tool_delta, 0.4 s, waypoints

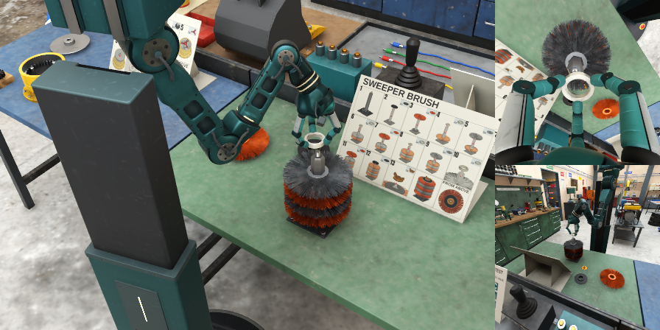R 105 935 1145, 2 100 0, -91 2 42, 46, tips 0 -30 152, 27 16 151, -27 16 151. Base. Camera 1217, -5 66 75, 100 7 0

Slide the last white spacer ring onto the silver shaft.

R508489510500501504485t500531485i462479476m538478475
